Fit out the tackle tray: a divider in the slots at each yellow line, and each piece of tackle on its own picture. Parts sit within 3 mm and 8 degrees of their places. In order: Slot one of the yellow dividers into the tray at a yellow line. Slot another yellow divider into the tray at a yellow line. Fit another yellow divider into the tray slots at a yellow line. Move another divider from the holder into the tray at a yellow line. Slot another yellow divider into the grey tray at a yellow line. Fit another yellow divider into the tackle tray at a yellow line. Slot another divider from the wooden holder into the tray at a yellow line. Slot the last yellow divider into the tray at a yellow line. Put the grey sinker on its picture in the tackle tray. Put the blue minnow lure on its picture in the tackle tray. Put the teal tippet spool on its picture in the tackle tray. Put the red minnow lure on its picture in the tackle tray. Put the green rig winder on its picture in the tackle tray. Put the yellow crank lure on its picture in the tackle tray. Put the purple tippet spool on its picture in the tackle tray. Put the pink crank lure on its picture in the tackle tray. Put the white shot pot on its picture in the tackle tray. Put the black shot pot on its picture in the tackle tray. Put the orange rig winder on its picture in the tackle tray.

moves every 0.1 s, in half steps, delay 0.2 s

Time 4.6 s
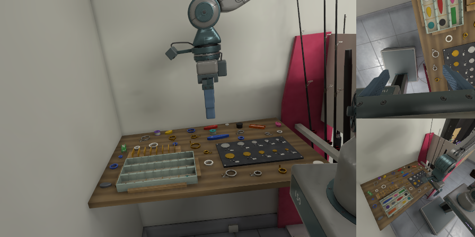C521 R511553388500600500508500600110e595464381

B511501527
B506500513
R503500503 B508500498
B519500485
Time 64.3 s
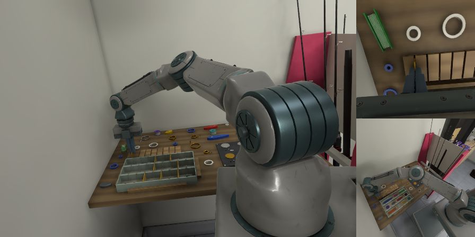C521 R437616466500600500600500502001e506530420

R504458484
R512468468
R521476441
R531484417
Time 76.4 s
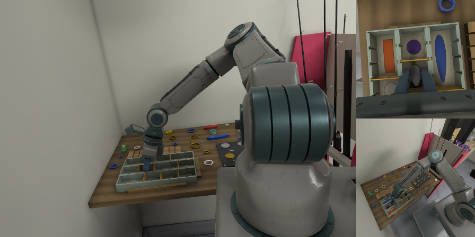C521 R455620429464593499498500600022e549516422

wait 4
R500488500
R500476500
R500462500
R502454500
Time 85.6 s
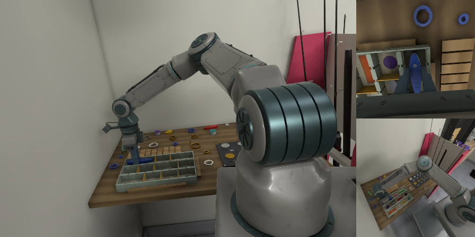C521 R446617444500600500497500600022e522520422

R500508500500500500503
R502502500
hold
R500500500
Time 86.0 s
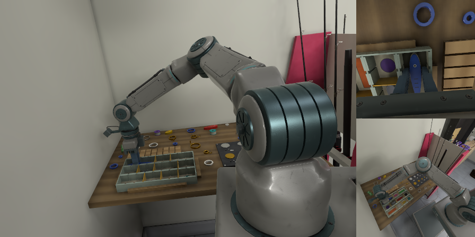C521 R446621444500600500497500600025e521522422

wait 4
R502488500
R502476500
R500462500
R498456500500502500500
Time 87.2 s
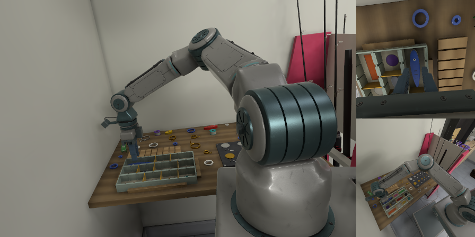C521 R444609444500600500502500600025e522516421

R455408499500532500500
R459416498500528500500
R471440501500520500500
R483464502500512500500
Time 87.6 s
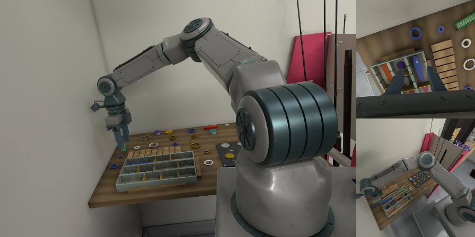C521 R435591444500600500523500597046e516508417

R494484500500506500500
R498494500
hold
hold
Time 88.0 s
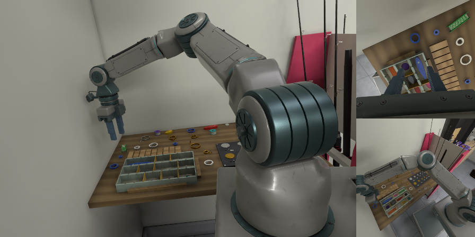C521 R433586444500600500529500596046e514506416

R498502500 B500500499
B500500493
B502500483
B504500469
R501500502 B505500456
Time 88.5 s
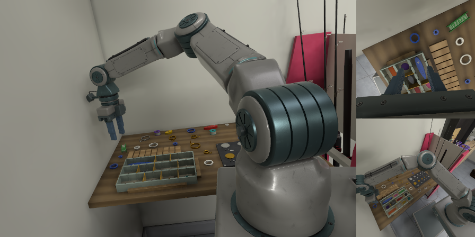C521 R435587446500600500530500595046e515506417

R503500503 B506500445
B507500436
B508499429
R500500500 B509499423
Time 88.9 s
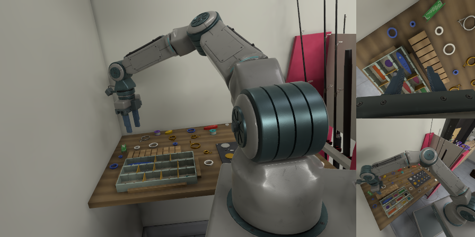C521 R451587462500600500544500590046e527506422

R502498500500502500500 B510499419
B510499417
R500500500 B509499417
B509499420
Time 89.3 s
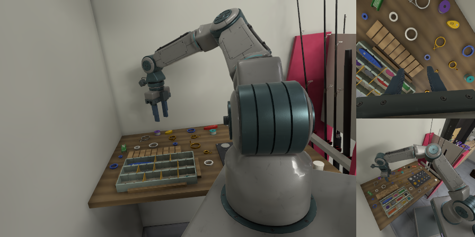C521 R481587483500600500563500577046e545506426

B509499424
B508499431
R498500500 B507499439
B506500450
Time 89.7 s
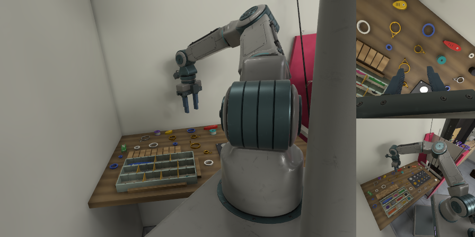C521 R513587496500600500579500561046e563506426

B505500461
R496500499 B504500473
B502500486
R496500499500498500500
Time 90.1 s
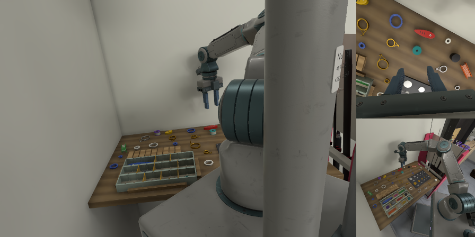C521 R532587500500600500586500551046e573506425

hold
hold
hold
hold
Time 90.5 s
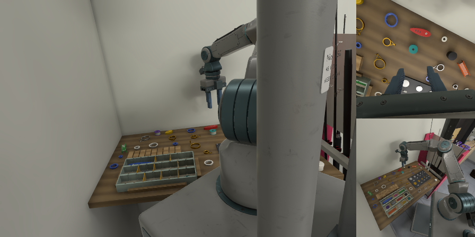C521 R532587500500600500586500551046e574506425

hold
hold
R500504500
R500514500e500516500
R500530500e500532500
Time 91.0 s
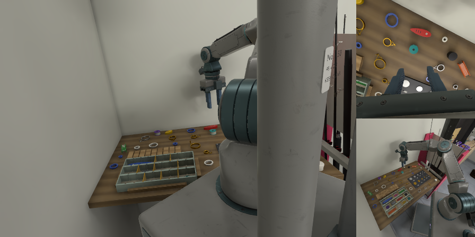C521 R532587500500600500586500552046e574506425

R500546500e500544500
R500554500e500548502
R500552500e500548502
R500544500e500544500
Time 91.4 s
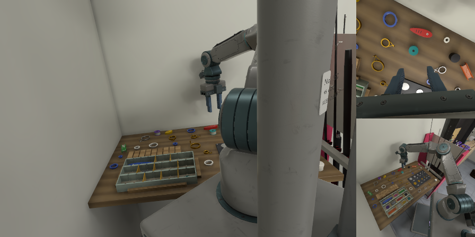C521 R532594500500600500586500552046e574514425

R500540500e500542500
R500540498e500542500
R500544500e500544500
R500542500e500542500
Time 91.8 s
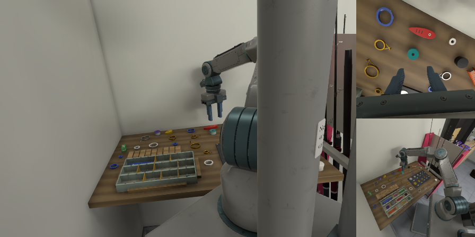C521 R532604500500600500586500552046e574524425

R500530500e500536498
R500514500e499520498
Re500508498
hold
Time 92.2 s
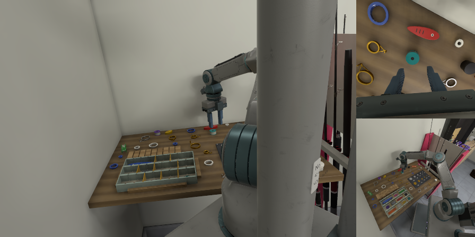C521 R532612500500600500586500552046e574531425

hold
hold
R495500503
R490500508
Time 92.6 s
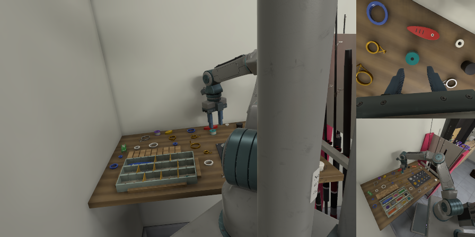C521 R532612500500600500586500551046e574531425

R487504511
R486510513
R487516511
R489524510500500500497
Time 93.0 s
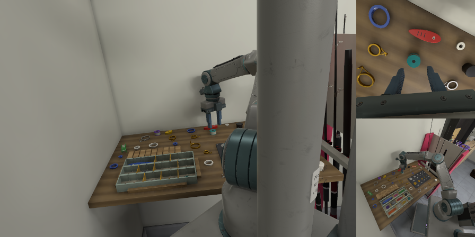C521 R530612501500600500586500551046e571533427

R495532505
R498536501500500500497
R498528500
R500516500
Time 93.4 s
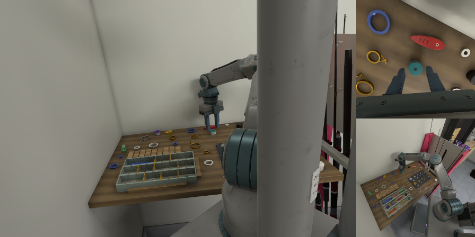C521 R528618503500600500586500551040e570537429

R500506500
hold
hold
R500500500500500500497
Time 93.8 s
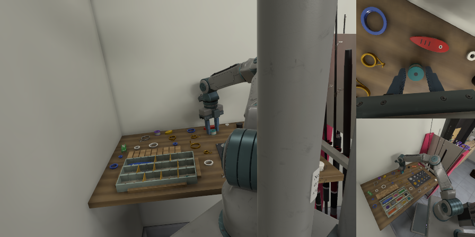C521 R528621503500600500586500551040e570538429

R500500500500500500496
R500500500500500500497
hold
R500500500500500500497
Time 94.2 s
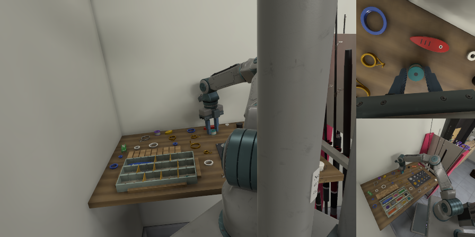C521 R528621503500600500586500551036e570538429

hold
R500500500500500500497
hold
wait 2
R500488500
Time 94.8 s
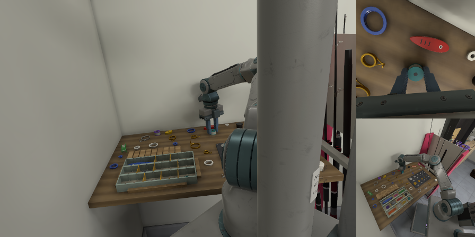C521 R528621503500600500586500551031e570538429

R500474500
R500460500
R499454498
R494452484500502500500
R486454466500506500500
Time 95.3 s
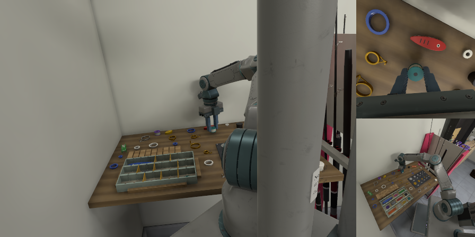C521 R528615503500600500586500551031e570534428

R475464436500512500500
R464476411500516500500
R458488395500518500500
R456494388500518500500
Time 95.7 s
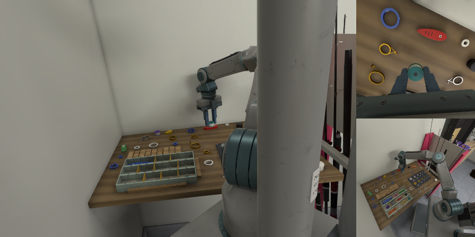C521 R524607493500600500589500546031e573523421

R454498386500520500500
R454500386500520500500
R452500385498520501500
R454500388498520501500
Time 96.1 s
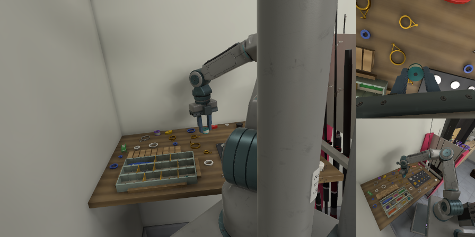C521 R516606470500600501594499533031e574510412

R454504388500518500500
R454508388500518500500
R452512385498520501500
R454516388498520501500
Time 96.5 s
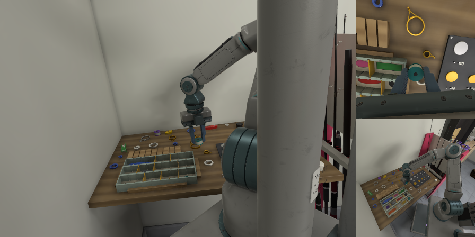C521 R507606449500600501598499522031e570502407

R459520399500518500500
R464520413500514500500
R474516438500510502500
R484510463498506501500
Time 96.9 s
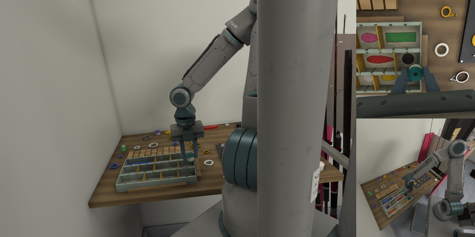C521 R497610423501600501600499506031e558492402

R494506484
hold
R500500500500500500500
hold
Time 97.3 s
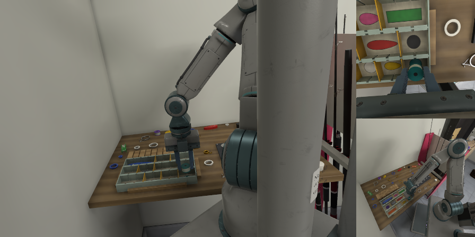C521 R495612416500600500600500503031e555491402

R500500500
R500504498
R502512499
R502522500
R500530500
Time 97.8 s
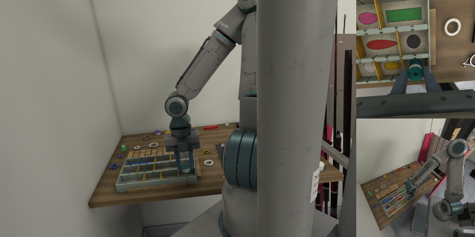C521 R495613416500600500600500502031e555491403

R500532500
R500528500
R500518500
R500508500500502500503
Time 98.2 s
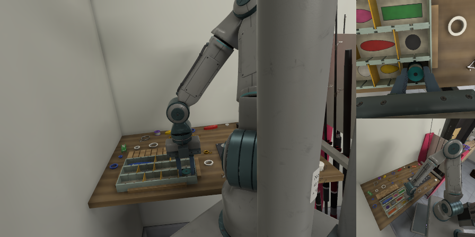C521 R495619416500600500600500503031e552494407

hold
hold
hold
R500488500
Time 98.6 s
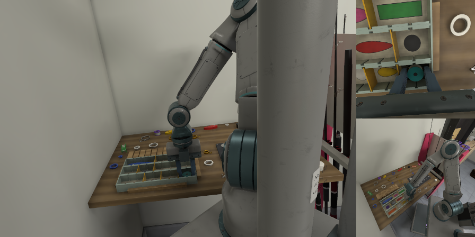C521 R495620416500600500600500502034e552495408

R500476500
R500462500
R501456502
R506452516500506500500
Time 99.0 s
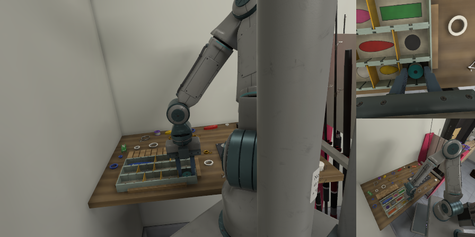C521 R495616416500600500600500502034e553492405

R512456534500514500500
R523466564500526500500
R534478589500536500540
R540490605500544500540
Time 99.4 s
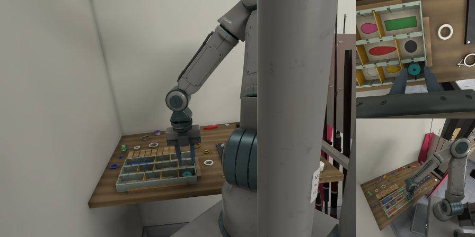C521 R497607423500600500600500492034e559490399

R541496609500546500535
R543500610500546500500
R543500610500546500500
R543500610500546500500
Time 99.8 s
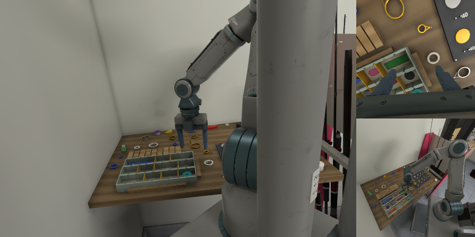C521 R506605446500600500592500460081e563495403

R542502612502546499500
R542502612502546499500
R540502611500546498500
R541504609500546500500
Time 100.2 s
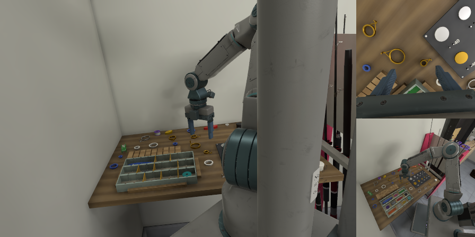C521 R515606469500600500573500432081e564503411

R541508609502546500500e502564548
R540512611502546499500e510582552
R543520610502546499500e499588553
R537522600500542500500
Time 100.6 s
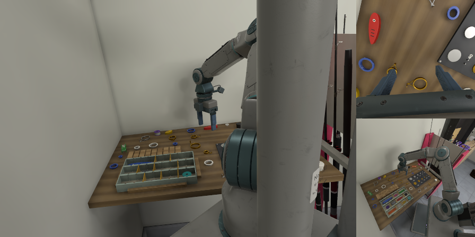C521 R522606490500600500550500413081e564512419

R531520584500536500500
R520516561502526499500
R513512538502516499500
R506504518
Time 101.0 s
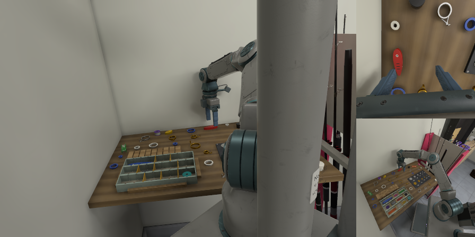C521 R530611511500600499521499402081e560531431

hold
hold
hold
R499512504500500500496
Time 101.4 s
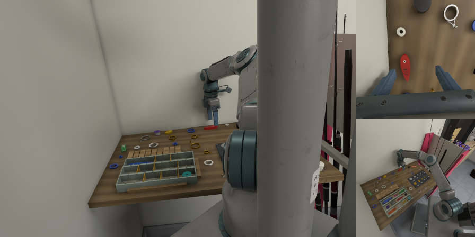C521 R531612513500600500519500402081e558533432

R500524508500502500500
R498538508
R499542504
R500534502
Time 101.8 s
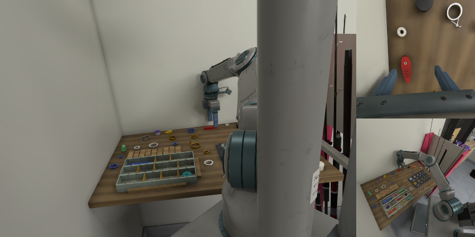C521 R531616514500600500518500402077e558537433

R500520500
hold
hold
hold
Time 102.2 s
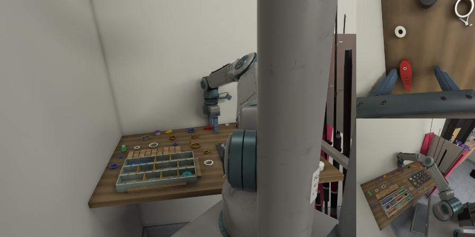C521 R531621514500600500518500402077e558539434

R500500500500500500460
R500500500500500500460
R500500500500500500460
R500500500500500500472
hold
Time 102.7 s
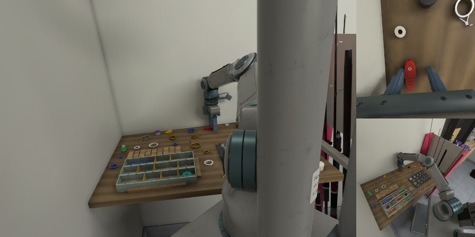C521 R531621514500600500518500402037e558539434

hold
R500500500500500500494
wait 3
R500488500
R500474500
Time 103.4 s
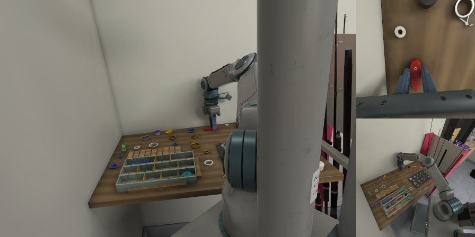C521 R531621514500600500518500402022e558539434

R500460500
R499454498500498500500
R491450487500488500500
R482452475500474500500
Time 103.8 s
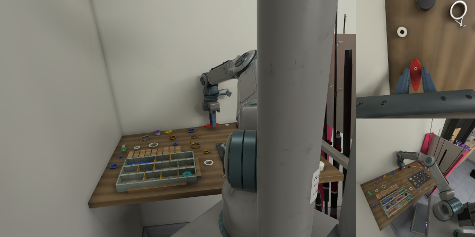C521 R531615514500600500518500402022e558537433

R466464452500450500500
R453476431500430500500
R444486418500416500500
R441494415498412501500
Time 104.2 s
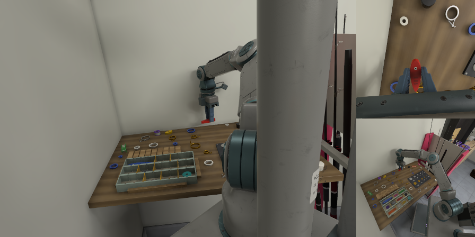C521 R526607507500600500543500410022e560529429

R441500415498412501500
R441500415500412500500
R441498413500412500500
R441500413498412500500
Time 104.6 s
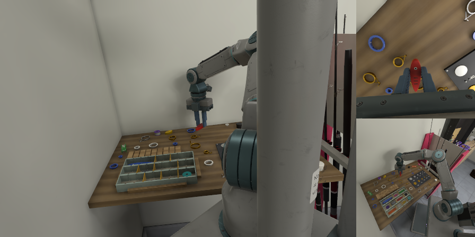C521 R512606487500600501592500461022e566519422

R441500415498412501500
R441500415498410501500
R441500415500410500500
R439500413500412500500
